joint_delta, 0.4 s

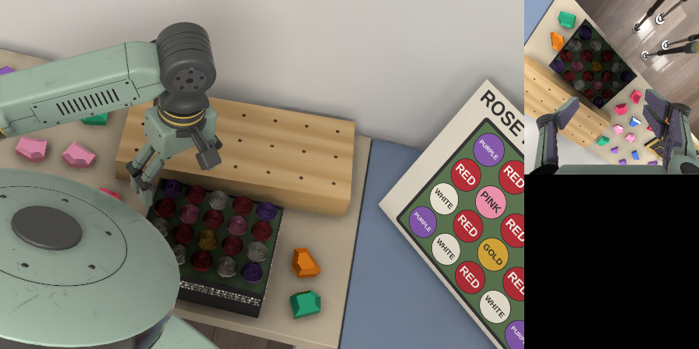R joints -89 112 51 122 49 108 66, 506 100 234, 1 0 -100, -92 39 0, 100. Torso joints 535. Base. Camera -137 -300 1261, 56 23 -79, 54 -83 13

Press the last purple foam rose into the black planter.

done
